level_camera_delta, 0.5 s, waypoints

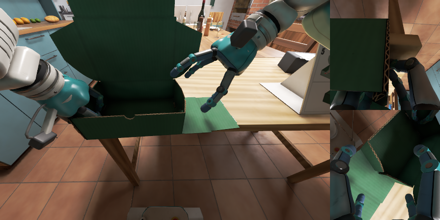R 75 144 234, -63 78 -5, -11 -3 99, 123, tips 0 -68 123, 68 0 124, 0 68 123, -68 0 123. L -195 209 218, 1 90 44, -66 34 -67, 11, tips 0 14 121, 11 0 119, 0 -11 121, -14 0 121. Base. Head 0 43. Camera 1012, 0 68 73, 100 0 0

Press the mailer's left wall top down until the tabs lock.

R472440503516474497485t500506500i492500500m500491500r509500500 L500500500500500500489t500486491i485504490m498514491r520504487 B500500500 E500500
